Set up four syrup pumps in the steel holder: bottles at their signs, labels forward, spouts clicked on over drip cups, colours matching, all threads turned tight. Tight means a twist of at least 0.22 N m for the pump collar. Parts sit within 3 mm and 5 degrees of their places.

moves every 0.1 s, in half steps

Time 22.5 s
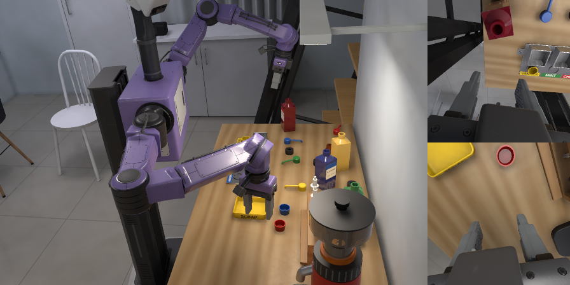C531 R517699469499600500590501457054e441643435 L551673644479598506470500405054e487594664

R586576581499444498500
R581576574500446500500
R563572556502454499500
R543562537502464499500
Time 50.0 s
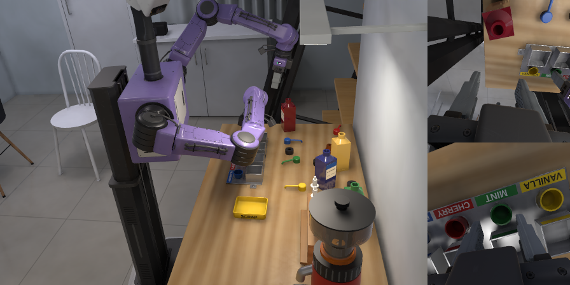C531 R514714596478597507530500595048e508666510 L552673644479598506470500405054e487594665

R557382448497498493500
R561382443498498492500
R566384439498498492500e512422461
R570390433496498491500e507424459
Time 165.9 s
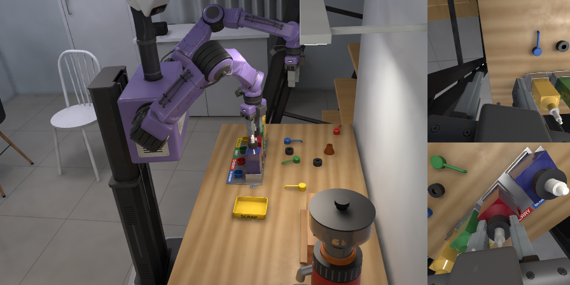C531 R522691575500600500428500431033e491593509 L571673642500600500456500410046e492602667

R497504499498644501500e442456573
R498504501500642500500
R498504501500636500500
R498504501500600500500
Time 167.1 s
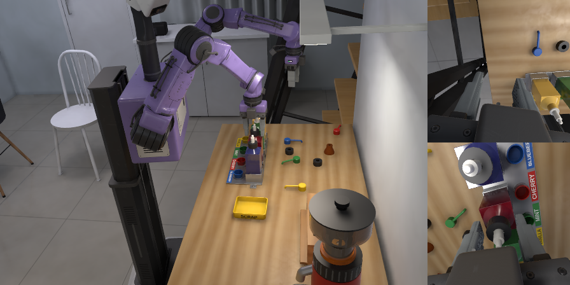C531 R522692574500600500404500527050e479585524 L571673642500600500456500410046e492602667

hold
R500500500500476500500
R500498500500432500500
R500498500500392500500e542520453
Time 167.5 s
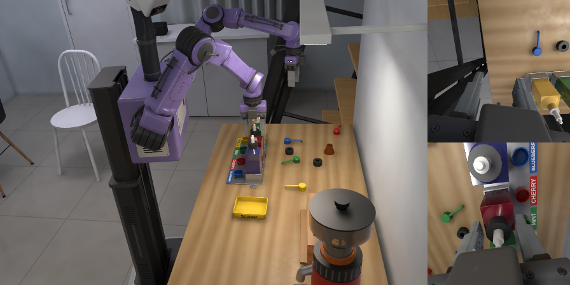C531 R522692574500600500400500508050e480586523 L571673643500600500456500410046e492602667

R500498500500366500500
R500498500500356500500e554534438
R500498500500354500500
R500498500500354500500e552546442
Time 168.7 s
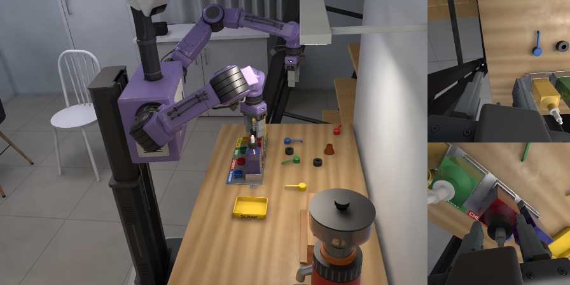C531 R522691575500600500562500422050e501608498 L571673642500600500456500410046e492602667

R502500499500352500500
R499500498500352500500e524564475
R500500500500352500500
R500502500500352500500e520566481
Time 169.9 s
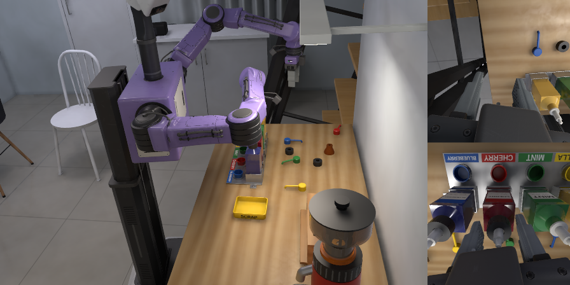C531 R522691575500600500490500600050e509637492 L571673642500600500456500410046e492602667

R500502500502354499500e502560499
R500502500502354499500e501560506
R500500500500352500500
R500500500500376500500e498550505
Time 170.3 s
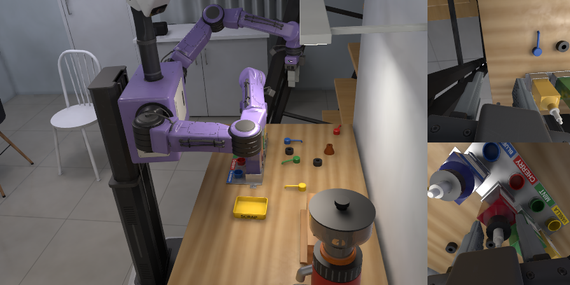C531 R522691575500600500421500562050e510647492 L571673642500600500456500410046e492602667

R499500498500420500500
hold
hold
hold
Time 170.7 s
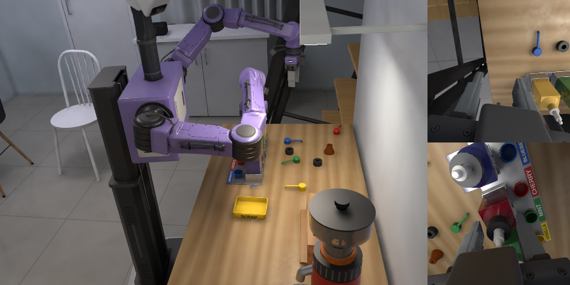C531 R522691574500600500408500540050e509651493 L571673642500600500456500410046e492602667

hold
R500500500500500500460
R500500500500500500460
R500500500500500500465
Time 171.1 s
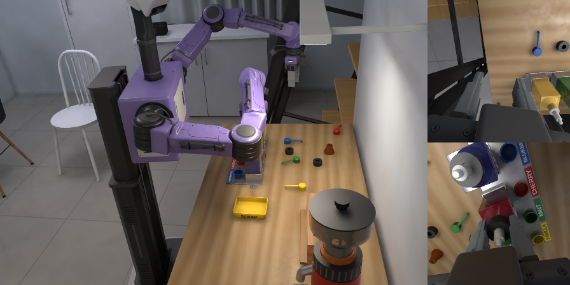C531 R522691574500600500408500540032e509651493 L571673642500600500456500410046e492602667

hold
R500500500500508500500
R500500500500546500500e501486497
R500502500500590500500
R498502501500624500500e502450495
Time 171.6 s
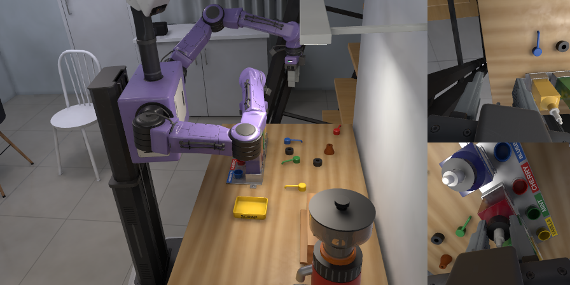C531 R522691574500600500418500557032e510649492 L571673642500600500456500410046e492602667

R500502500499640498500e501448497
R500502500500644500500
R500502500500646500500
R500504500500648500500e496442502
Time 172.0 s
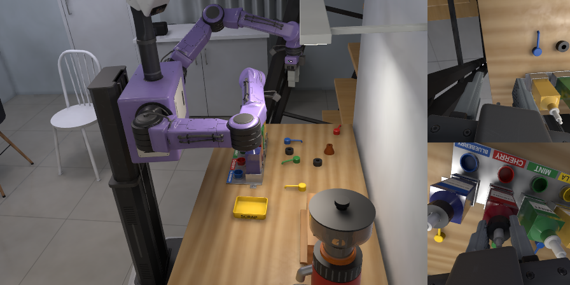C531 R522691575500600501482499598032e509640491 L571673642500600500456500410046e492602667

R500502500498648501500
R500502500498648501500e493442503
R500502500498648501500
R499502498498650501500e490440512
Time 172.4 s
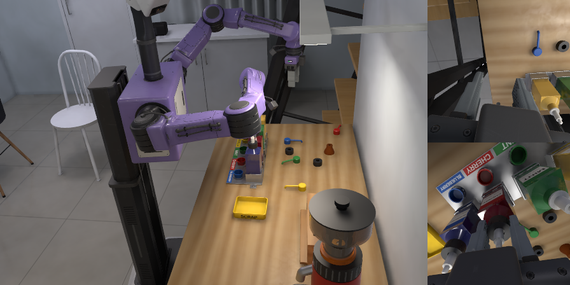C531 R522691575500600501551499586032e508630492 L571673642500600500456500410046e492602667

R499502498498650501500
R499502498498648501500e486444513
R499502498498648501500
R499502498498648501500e483444519
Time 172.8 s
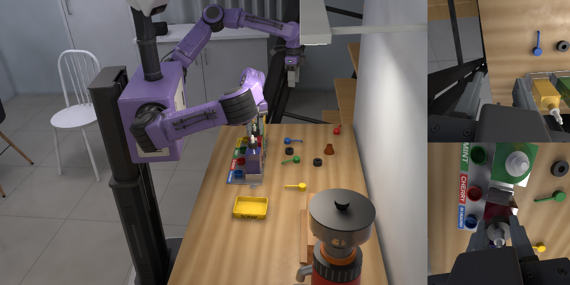C531 R522692575500600500599500511032e506620494 L571673643500600500456500410046e492602667

R497502499498648501500
R497502499500648500500e478442524
R497502499500648500500
R497502499501648502500e474442528
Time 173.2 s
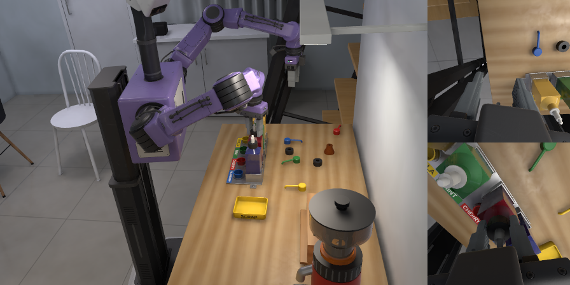C531 R522692575501600500576499435032e503610497 L571673642500600500456500410046e492602667

R497502499501648502500
R497502499501648502500e469444537
R497502499500648500500
R498502501500648500500e464448544
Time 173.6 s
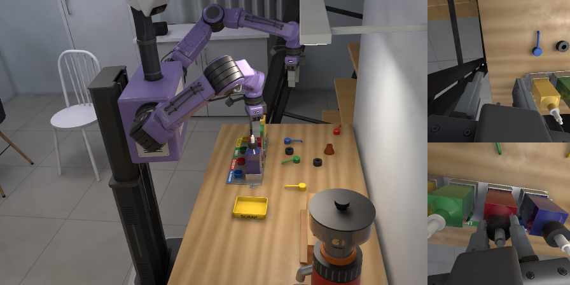C531 R522692574500600500504500400032e497601503 L571673642500600500456500410046e492602667

R498502501500648500500
R498502501500648500500e458452551
R498502501500648500500
R498502501500648500500e452458557
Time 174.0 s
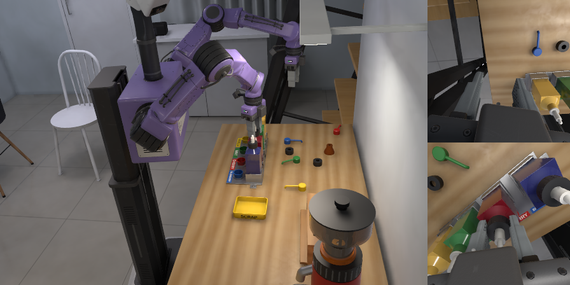C531 R522692574500600500429500429032e491592511 L571673642500600500456500410046e492602667

R498502501500640500500
R500502500500602500500
R500502500500560500500
hold
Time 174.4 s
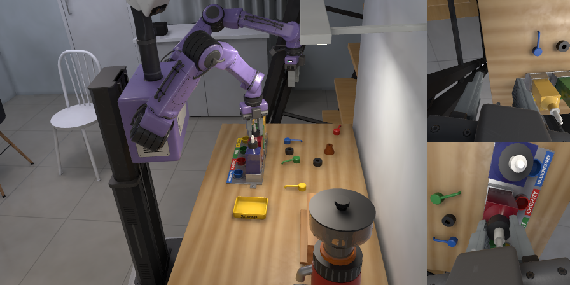C531 R522692575500600500402500482032e484588518 L571673643500600500456500410046e492602667

hold
hold
hold
R497502499500502500518
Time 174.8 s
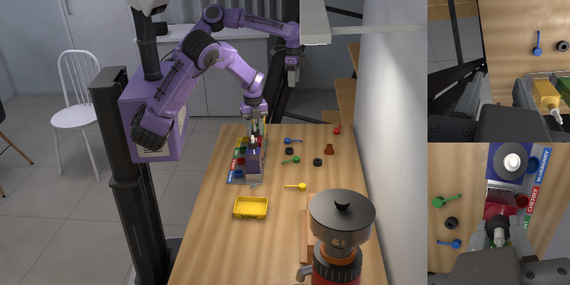C531 R522692575500600500401500487032e484587518 L571673643500600500456500410046e492602667

hold
hold
hold
R500486500 L497506490500494500504
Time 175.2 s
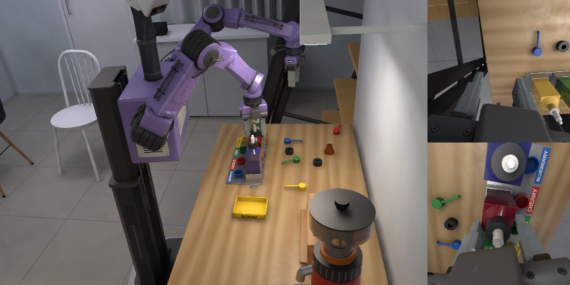C531 R522692575500600500401500488050e484587519 L571673642500600500456500410046e492602667

R500464500 L494520474500484500500
R500440496500498500500e483482475 L486538449500468500500
R500422487500492500500e479478461 L478556424500450500500
R502422463500482500500e478480442 L473570404500434500500
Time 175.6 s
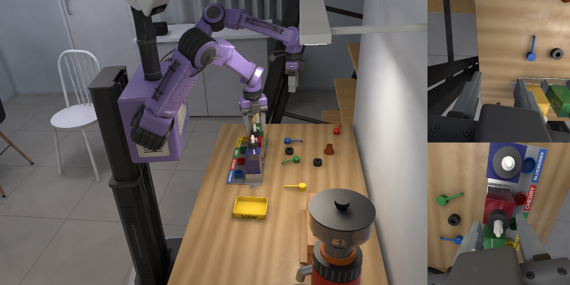C531 R522685574500600500401500486050e481585515 L569678636500600500470500405050e493600664

R504432431500470500500e479482417 L471580394500424500500
R506450399498460501500e481490396 L470584388500420500500
R508466378498454501500e482498382 L469586386500418500500
R509478367498450501500e480510376 L468588384500418500500
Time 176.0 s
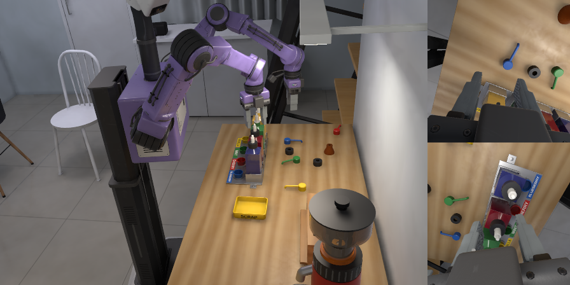C531 R523675561500600500405500468050e478583500 L565691619500600500512500401050e498598652

R510488364500450500500e476518374 L469588386500418500500
R509494362500450500500e473526375 L472590391499418498500
R509498362498450501500e470534379 L472590398499420498500
R508500365498450501500e465542383 L477586416499430498500
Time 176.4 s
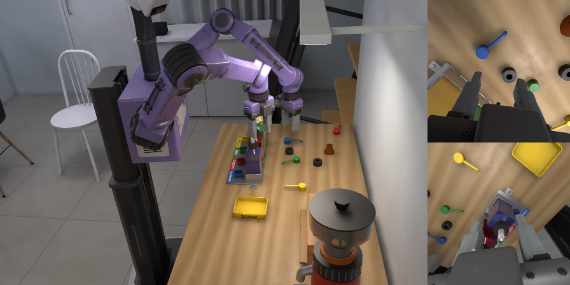C531 R525673539500600501418501443050e474586480 L560706601500600501555501416050e503599634

R509500367498450501500e462548390 L484574439499444498500
R507502381498454501500e463548405 L490556465499460498500
R506502402498462501500e468542425
R503502432498474501500 L497514493
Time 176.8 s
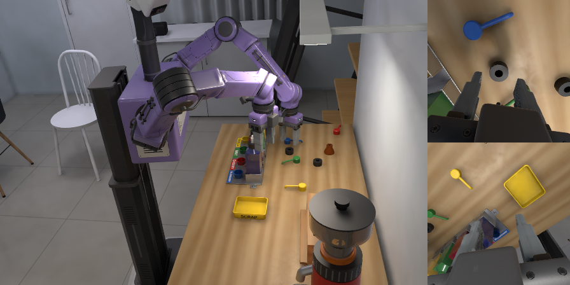C531 R526673520500600501435501424050e468594463 L558716593500600501574500433050e505603625

R501500462
L500502500498500501500
R501500493
hold
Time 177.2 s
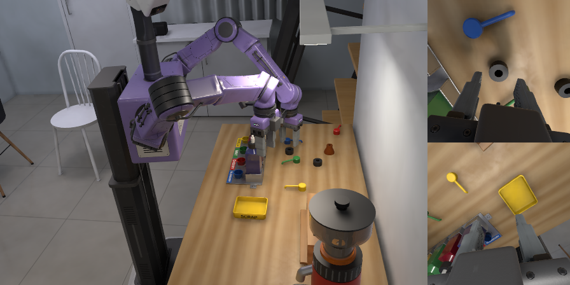C531 R526673515500600500440500420050e467596460 L558716593500600500575500434050e506604624

hold
R500500500 L498518501
L498538501
L498552501
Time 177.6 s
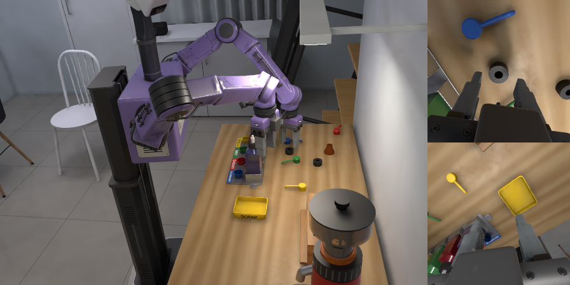C531 R526673515500600500440500420050e467596460 L558718593500600500575500434050e506605624

L500554500
L500544500
L500532500
L500518500
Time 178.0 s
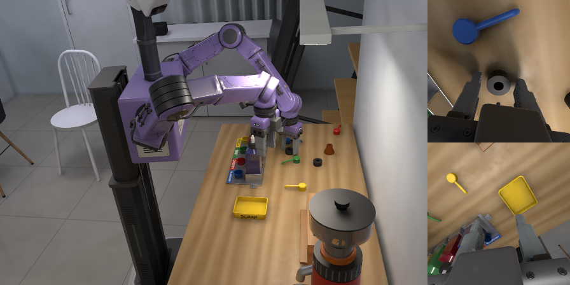C531 R527673515500600500440500420050e467596460 L558726593500600500575500434050e509610622

L500510500500500500460
L500504500500500500460
L500502500500500500462
hold
L500498500
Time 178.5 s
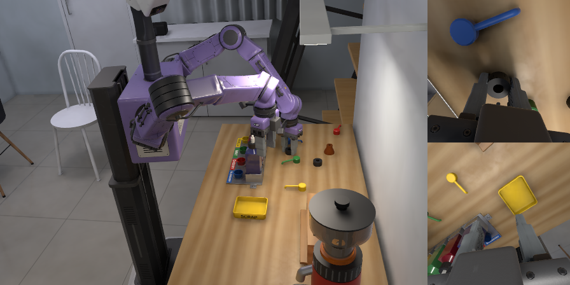C531 R526673515500600500440500420050e467596460 L558727593500600500575500434032e509610622

L498478501500496500500
L496454500500490500500
L491420500500476500500e469444509
L485396501500462500500e455428508
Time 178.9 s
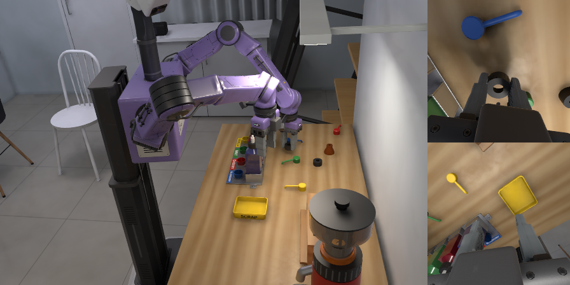C531 R527673515500600500440500420050e467596460 L557719593500600500580499440032e507606623

L480378501500450500500e442420508
L477372502501444502500
L475368503501442502500
L470368503501442502500
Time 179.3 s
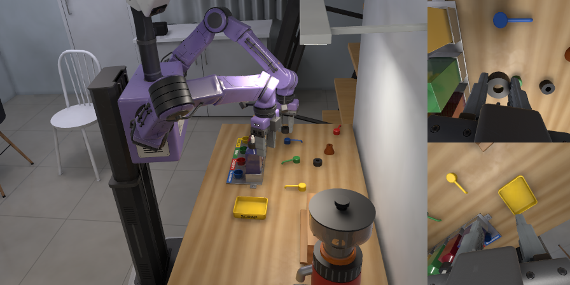C531 R526673515500600500440500420050e467596460 L554699593500600500594500466032e497593623

L462370503500442500500
L453374503500442500500
L436386506501442502500e403436503
L422400509501442502500
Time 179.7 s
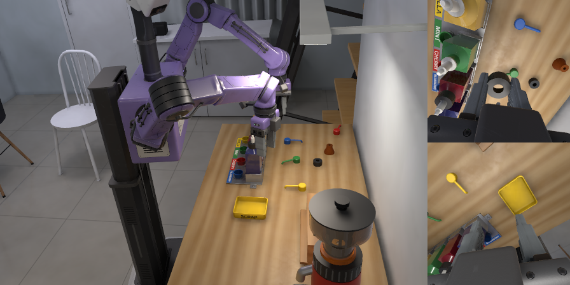C531 R526673515500600500440500420050e467596460 L547681594501600500600499494032e482581623

L407426510499444503500
L398448510499448503500e400458513
L406472508501456502500e431472549
L423486506501464502500e464486577
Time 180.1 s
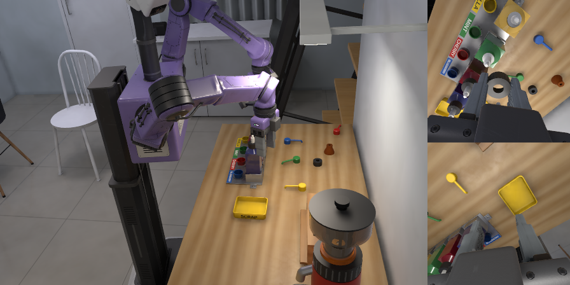C531 R526673514500600500440500420050e467596460 L531671595501600500597499525032e466574625

L452496506e489496570
hold
hold
L497500499500498500500
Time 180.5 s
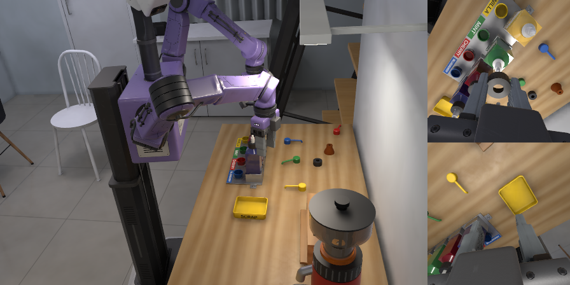C531 R527673515500600500440500420050e467596460 L526671596500600500595500532032e465574634

hold
hold
L500524500
L500548500
